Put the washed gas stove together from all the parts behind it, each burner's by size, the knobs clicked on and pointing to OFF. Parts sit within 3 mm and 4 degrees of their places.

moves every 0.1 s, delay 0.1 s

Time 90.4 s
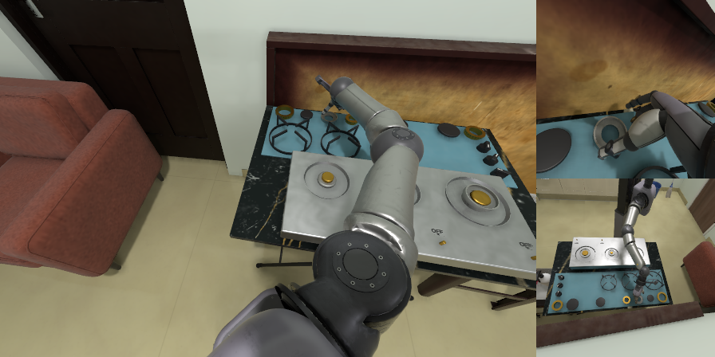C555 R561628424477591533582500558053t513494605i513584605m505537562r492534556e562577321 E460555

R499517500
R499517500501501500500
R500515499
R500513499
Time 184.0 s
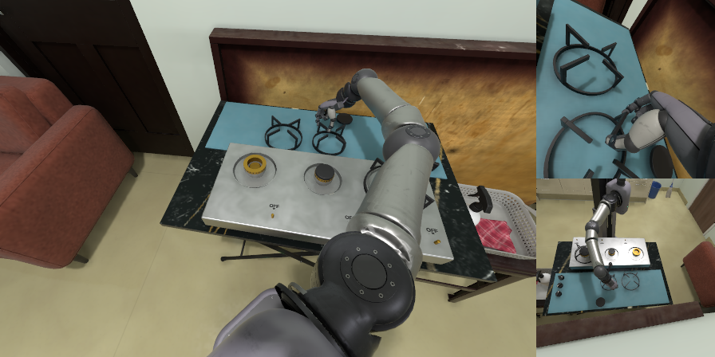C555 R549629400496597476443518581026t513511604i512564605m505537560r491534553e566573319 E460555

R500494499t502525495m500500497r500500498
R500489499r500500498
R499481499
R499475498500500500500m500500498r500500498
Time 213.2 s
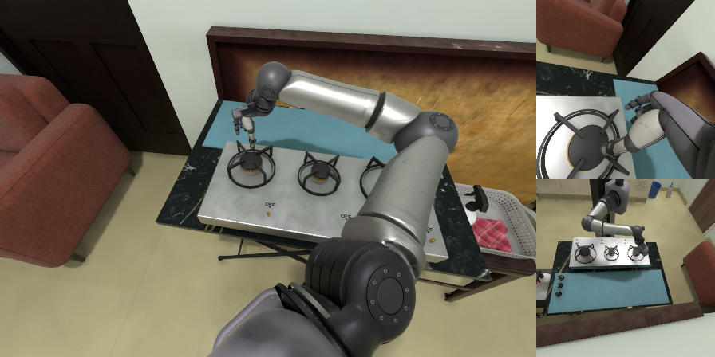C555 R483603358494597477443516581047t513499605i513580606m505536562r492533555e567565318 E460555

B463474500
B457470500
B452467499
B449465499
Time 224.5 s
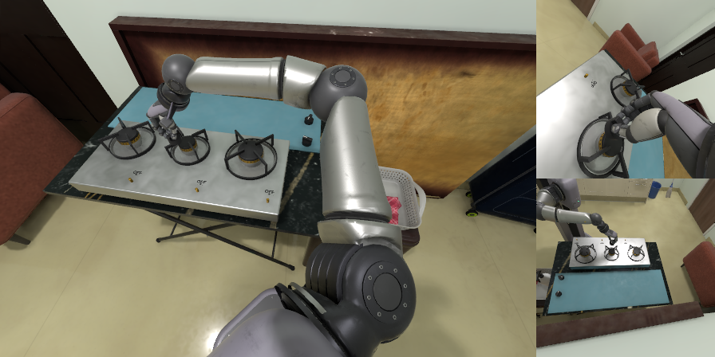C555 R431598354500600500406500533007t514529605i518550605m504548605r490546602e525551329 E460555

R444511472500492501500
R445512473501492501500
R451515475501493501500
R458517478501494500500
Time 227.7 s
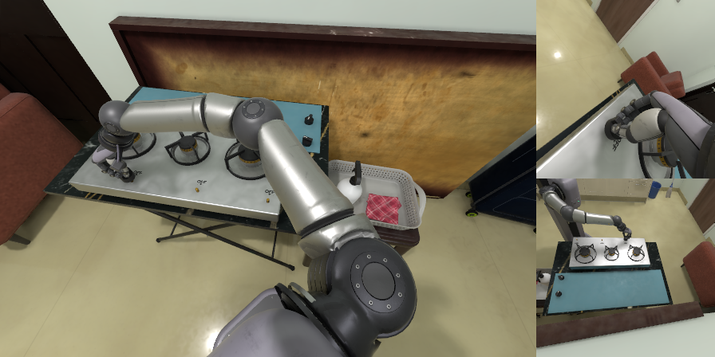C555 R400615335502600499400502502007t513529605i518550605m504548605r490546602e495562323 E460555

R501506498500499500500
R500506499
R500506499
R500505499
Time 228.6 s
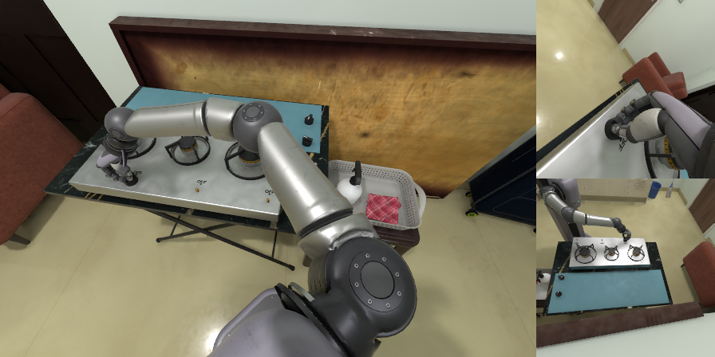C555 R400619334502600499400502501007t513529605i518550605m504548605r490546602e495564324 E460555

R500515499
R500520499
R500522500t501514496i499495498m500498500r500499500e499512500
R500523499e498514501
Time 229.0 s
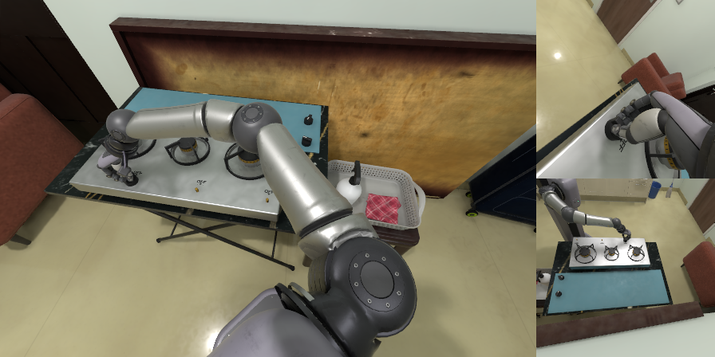C555 R399619335500600499400500501007t513528604i518549605m504547604r490546602e494565324 E460555

Re499513501
hold
R500517500
R500511500
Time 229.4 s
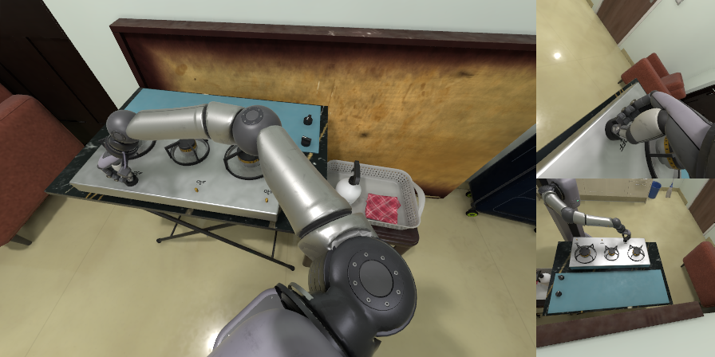C555 R398619335500600499400500501007t513529604i517550605m504548605r490546602e493566325 E460555

R500505500
R500499500
R500497499
R500496499
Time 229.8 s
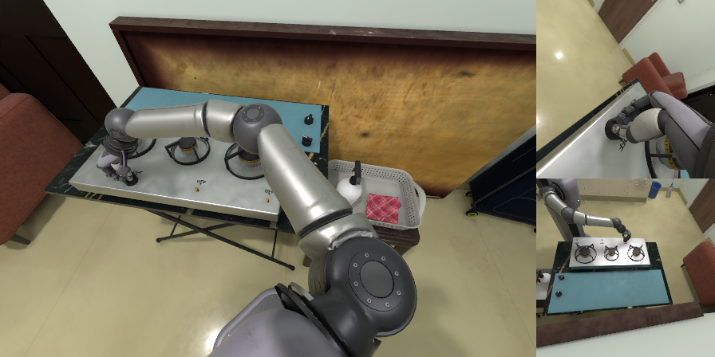C555 R400619335502600499400502501007t513529605i517550605m504548605r490546602e494565324 E460555

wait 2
R500498499t500510496i500495498
Rt500503499i500498499m500499499r500499500
Rt500499500i500501500m500501500r500501500
Rt500498500i500502500m500502500r500502500
Rt500497500i500503500m500504500r500504500
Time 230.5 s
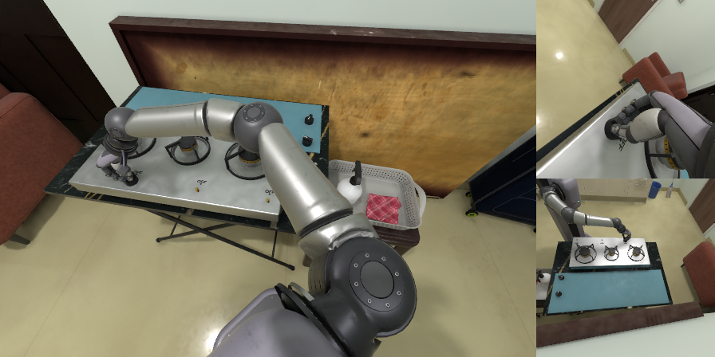C555 R400619334502600499400502501009t514528605i517551605m504549605r490547603e495564324 E460555

R500497499t500496500i500504500m500505500r500505500
R500492499t500493500i500507500m500508500r500511500
R500485498t499495500i500505500m500506500r500509499
R500475498r500506499
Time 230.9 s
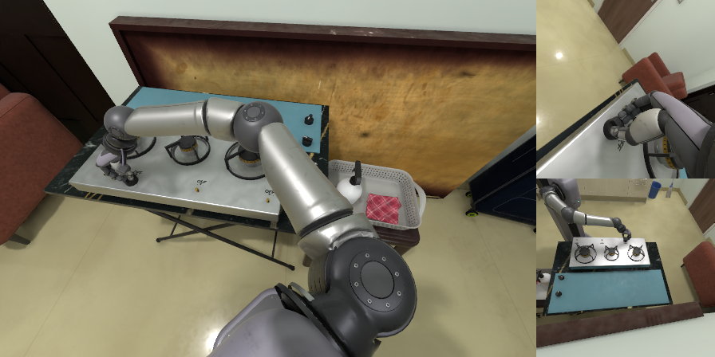C555 R400617335502600499400502501018t514524605i517555605m504554605r490553603e495564324 E460555

R500467499
R500467499
R500472499
R500482499
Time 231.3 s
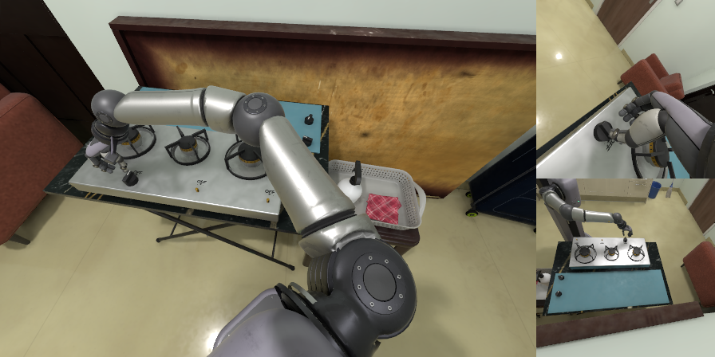C555 R400607335502600499400502501025t513521605i517558605m504558605r490559602e495559323 E460555

hold
hold
hold
B501499500
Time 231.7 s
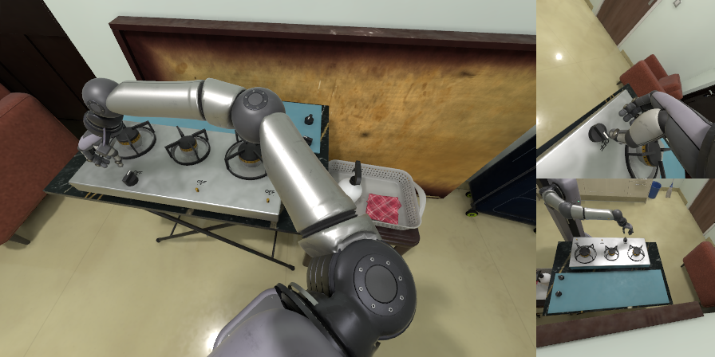C555 R400603335502600499400502501025t513521605i517558605m504558605r490559602e495557323 E460555

B506493500
B514484501
B519479502
B517482502
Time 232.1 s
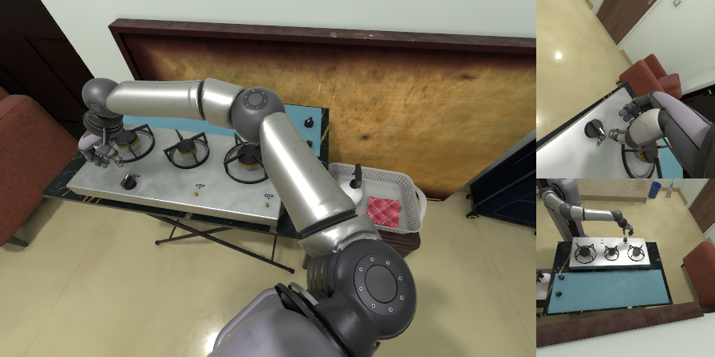C555 R400603335502600499400502501025t513521605i517558605m504558605r490559602e495557322 E460555

B508491501
hold
hold
hold
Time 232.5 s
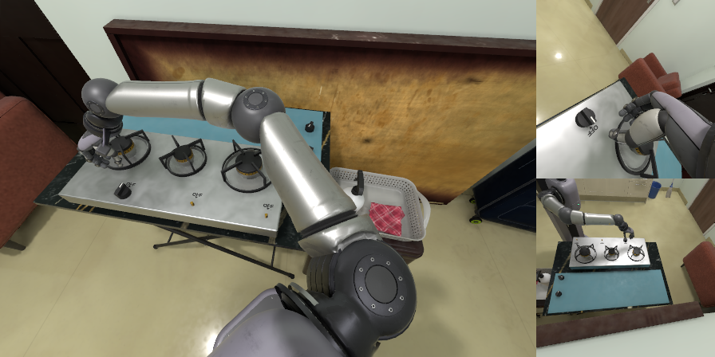C555 R400603334502600499400502501025t513521605i517558605m504558605r490559602e495557323 E460555

hold
hold
hold
R501498499
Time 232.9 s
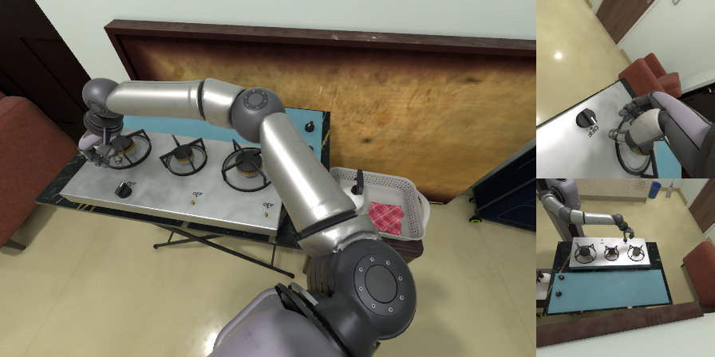C555 R400603335502600499400502501025t513521605i517558605m504558605r490559602e495557323 E460555

R507492502501501500500
R516485508501502500500
R532483515502503500500
R545487522502504499500
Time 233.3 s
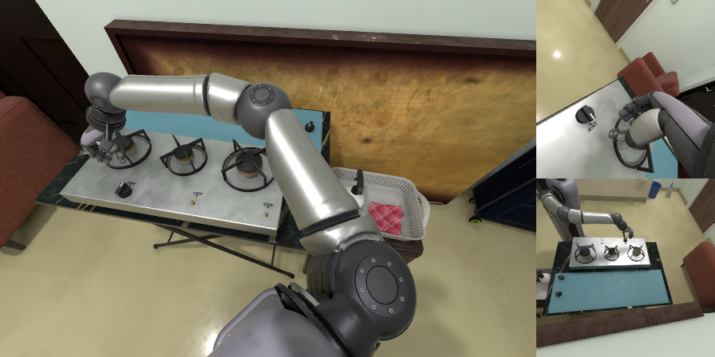C555 R403600337502600500400502503025t513521605i517558605m504558605r490559602e498555323 E460555

R554492527502506499500e552493513
R557497528502506499500e553500512
R558501529503506499500
R558502529503506499500
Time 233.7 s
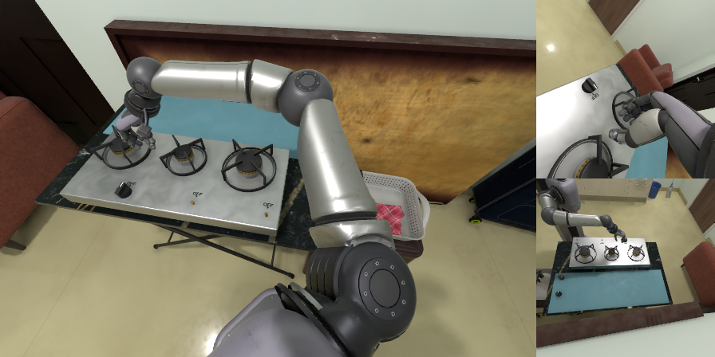C555 R422598347503600502400502510025t513521605i517558605m504558605r490559602e515552328 E460555

R558504529503506499500
R558505528503506499500
R557506528503506499500e546511497
R557507528503506499500
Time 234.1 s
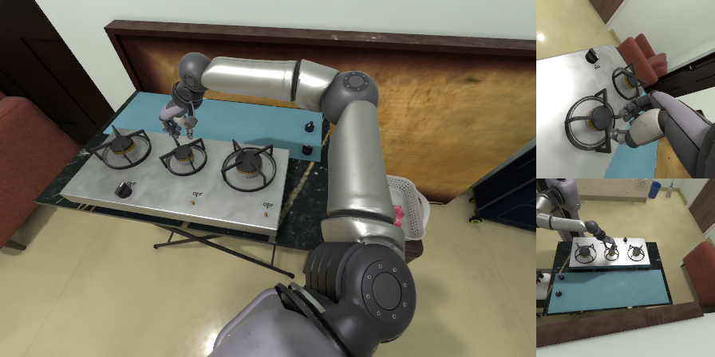C555 R444600358504600506402502517025t513521605i517558605m504558605r490559602e533554329 E460555

R557508529503506499500
R557508529503506499500
R557509529503506499500
R557509528503506499500
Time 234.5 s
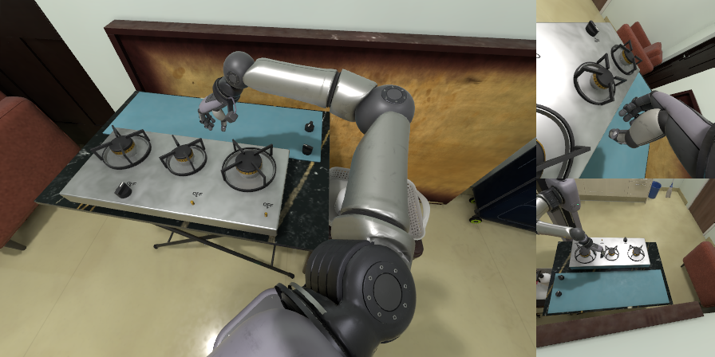C555 R464603369505599510403502525025t513521605i517558605m504558605r490559602e549558326 E460555

R557510528503506499500
R556511529503506499500
R556511529503506499500
R556512529502506499500
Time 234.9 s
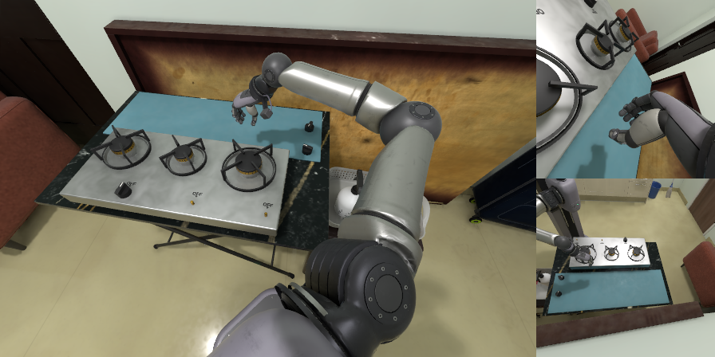C555 R485607380506599513405502532025t513521605i517558605m504558605r490559602e561563322 E460555

R557512529503506499500
R556513529503506499500
R556514528503506499500
R556515528503506499500
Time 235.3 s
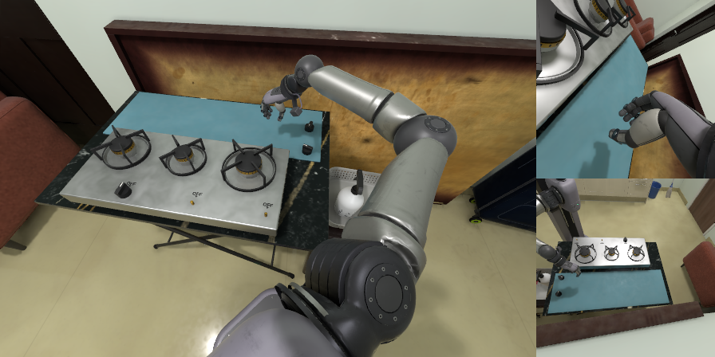C555 R506611391508598515408501539025t513521605i517558605m504558605r490559602e568567318 E460555

R556516528503506499500
R554517528503506499500
R549517526503505499500
R543517522503505499500
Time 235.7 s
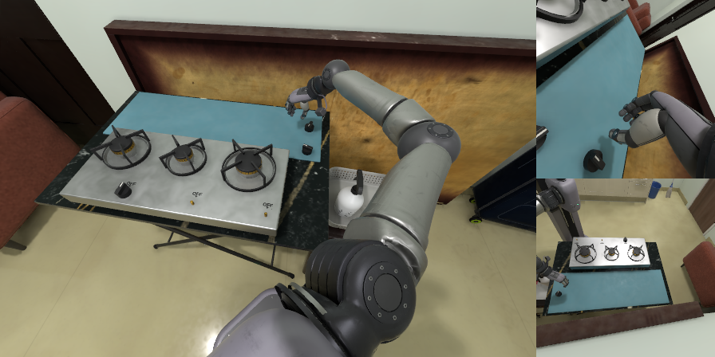C555 R526618401510598518411501546025t513521605i517558605m504558605r490559602e570569316 E460555

R531516516
R521515510
R510509505501501500500
hold
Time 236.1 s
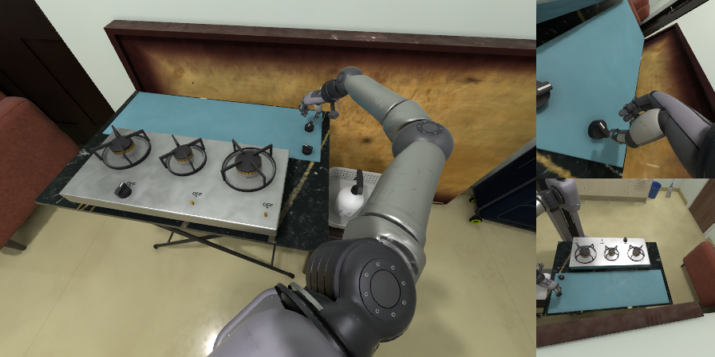C555 R537624407511597519413500549025t513521605i517558605m504558605r490559602e568569317 E460555

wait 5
R499499499
hold
hold
R498506499
R498512500500501499500
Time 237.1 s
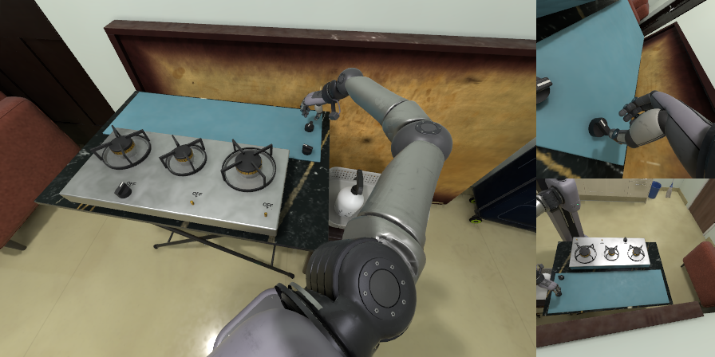C555 R538624407511597520413500549025t513521605i517558605m504558605r490559602e568570318 E460555

R499517500
R499518500
R499516500
R499514499
